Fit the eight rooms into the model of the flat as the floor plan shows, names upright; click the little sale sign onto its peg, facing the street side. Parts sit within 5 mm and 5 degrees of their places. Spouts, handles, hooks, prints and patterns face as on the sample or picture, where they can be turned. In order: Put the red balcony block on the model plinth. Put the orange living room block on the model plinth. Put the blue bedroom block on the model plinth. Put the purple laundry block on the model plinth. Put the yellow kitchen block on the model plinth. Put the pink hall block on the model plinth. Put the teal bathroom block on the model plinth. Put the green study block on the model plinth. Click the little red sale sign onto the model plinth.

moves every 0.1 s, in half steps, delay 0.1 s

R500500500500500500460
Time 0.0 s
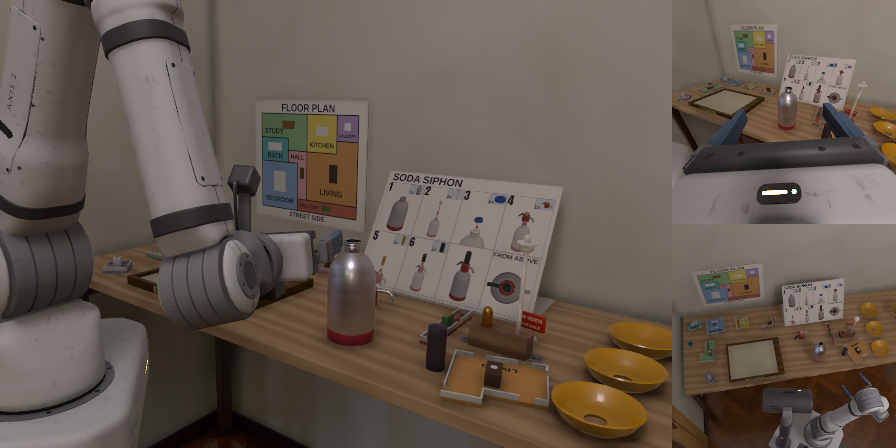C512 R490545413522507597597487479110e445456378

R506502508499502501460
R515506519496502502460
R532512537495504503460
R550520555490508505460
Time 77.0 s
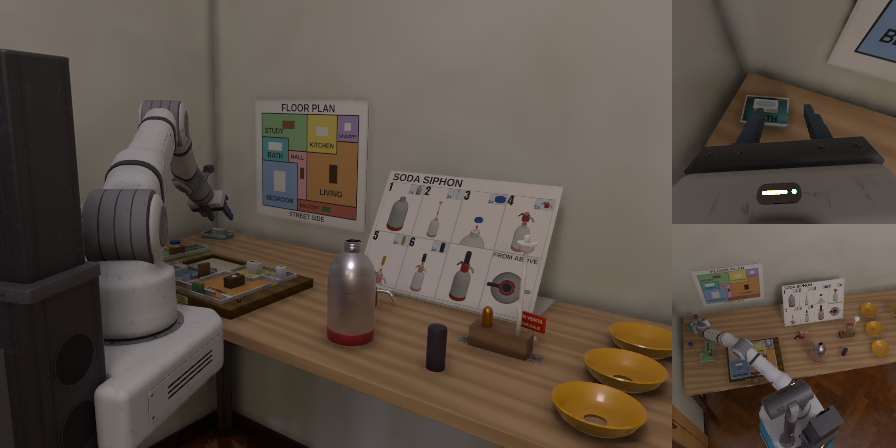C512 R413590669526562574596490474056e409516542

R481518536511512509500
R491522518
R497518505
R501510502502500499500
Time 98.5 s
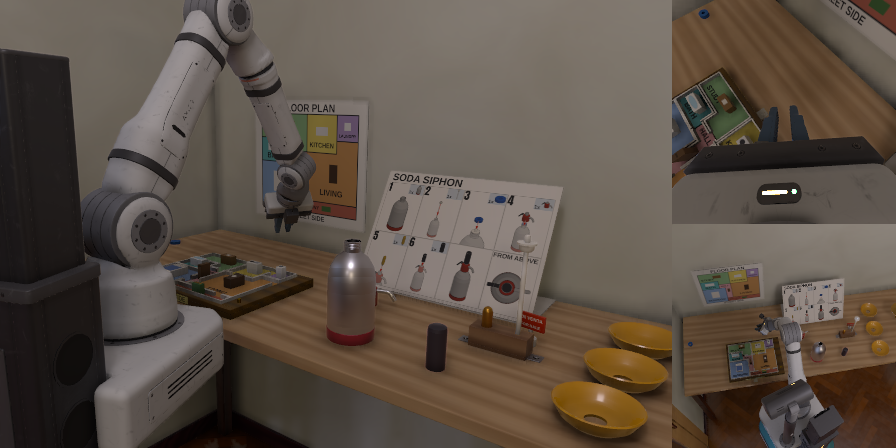C512 R472579581482573566595495531016e451465494

R586480479497542497500
R587482475497542497500
R584480474497542497500
R583480472499540496500
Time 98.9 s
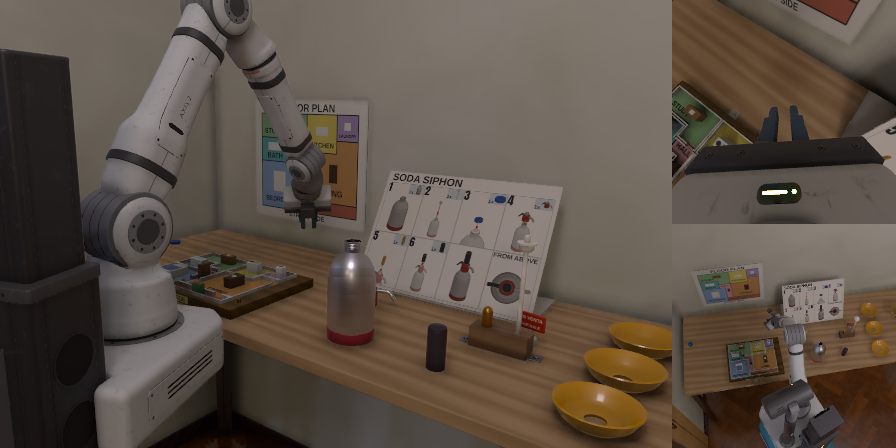C512 R489575577503575566600494503016e452462489

R583480470499540498500
R584482467499542498500
R581480466499542498500
R578484463499542498500
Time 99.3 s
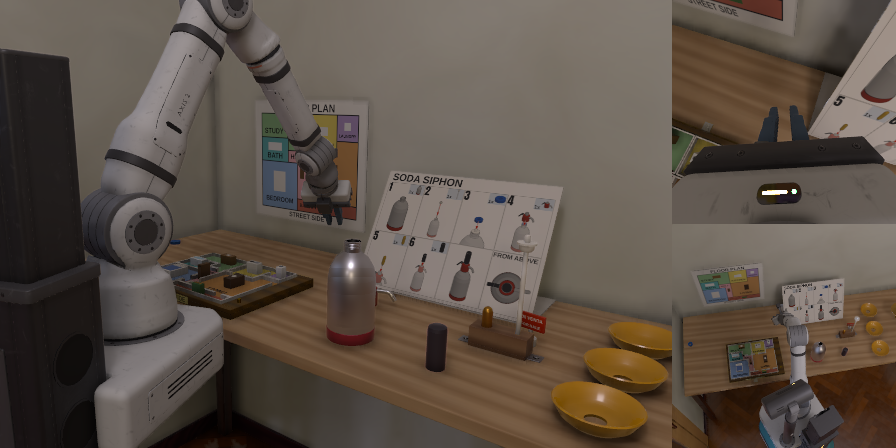C512 R508571570524575561595493471016e453461484

R578484461500542500500
R577486459500542500500
R574486458500542500500
R574490456500540500500
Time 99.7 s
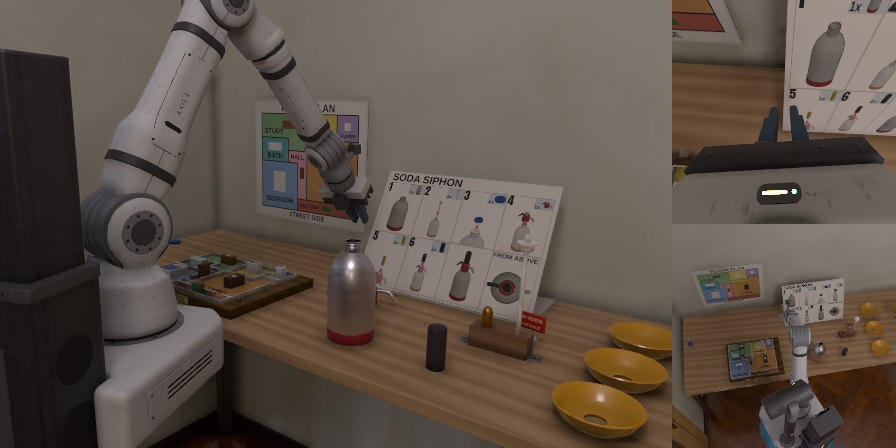C512 R522569563539575553585493448016e454460483

R573490454500540500500
R573492452500542500500
R569494449502542499500
R567496448502542499500
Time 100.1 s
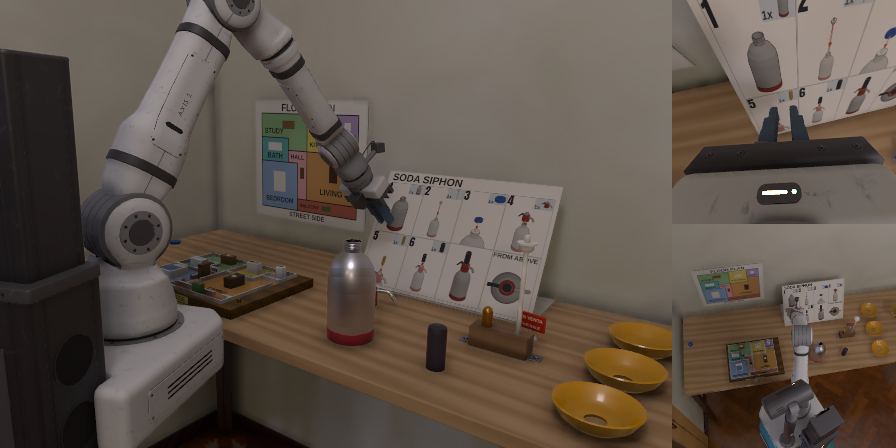C512 R538567552553575539564494424016e457461481

R566494446502542499500
R564496445502542499500
R563500443502542499500
R562502441501540497500
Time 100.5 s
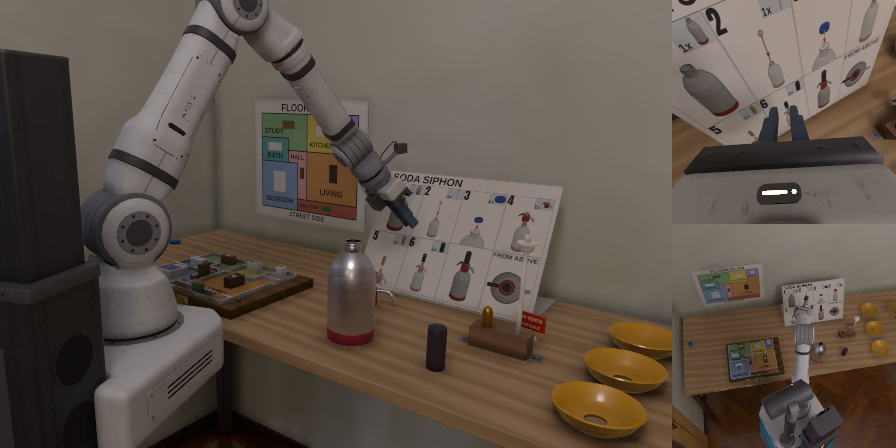C512 R551567541563575523540495408016e461463481

R560506440499540498500
R557508438500542500500
R555512437502542499500
R555512437502542499500
